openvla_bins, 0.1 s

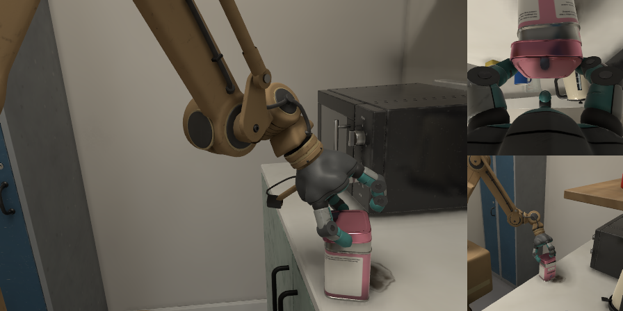R 200 94 588, 65 75 12, 57 -59 56, 77, tips 0 -54 120, 50 29 119, -31 18 117. Camera 1300, -6 -96 -28

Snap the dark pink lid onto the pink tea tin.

129 129 129 128 128 128 118 128 128 128 128 128 128 128 128 128
